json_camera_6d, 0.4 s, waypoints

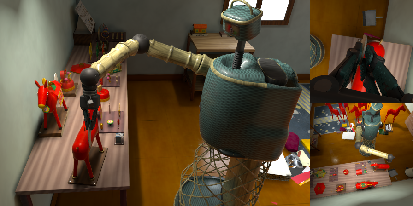R -307 105 1310, -4 97 25, -100 -5 3, 9. Base. Camera 1153, 4 -84 -54
{"arm": {"position": [-0.307, 0.105, 1.310], "rotation": [-0.038, 0.247, -0.968, -0.998, -0.049, 0.027], "gripper": 0.009}, "base": [0.000, 0.000, 0.000]}

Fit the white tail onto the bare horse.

{"arm": {"position": [-0.362, 0.177, 1.248], "rotation": [-0.066, 0.332, -0.941, -0.996, -0.071, 0.044], "gripper": 0.006}, "base": [0.000, 0.000, 0.000]}
